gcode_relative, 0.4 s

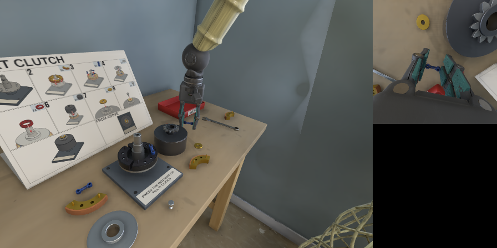R 661 -480 55, -1 0 -100, 95 -30 -1, 36. Camera 804 75 375, -20 -84 -50, -98 18 10

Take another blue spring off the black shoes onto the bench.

G91 G1 X-1.4 Y-1.4 Z-31.4 A0.3 B-0.2 C0.0 S46.6
